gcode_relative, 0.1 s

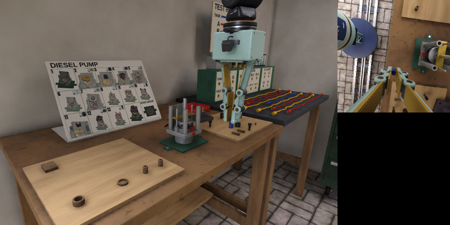R 474 -138 107, 0 -1 -100, 100 2 0, 12. Camera 141 435 283, 71 -65 -26, -68 -74 1

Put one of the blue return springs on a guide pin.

G91 G1 X22.2 Y5.9 Z17.5 A0.0 B0.0 C0.0 S7.5
